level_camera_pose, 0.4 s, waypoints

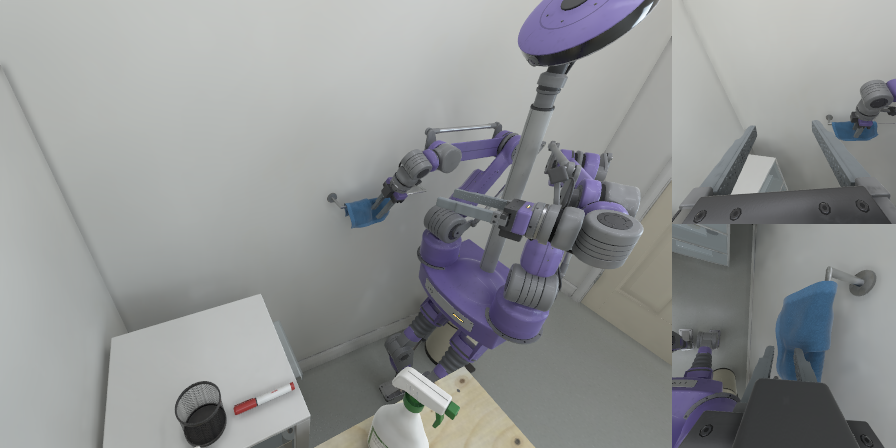R 189 573 942, -33 90 30, -41 -42 81, 28. L 248 283 532, -77 11 63, 64 16 75, 80. Camera 733, 4 56 83, 100 -7 0
R547643486467590530459458581028 L562571383423511563564516575080

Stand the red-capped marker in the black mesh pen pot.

R553627474467590530459458581028
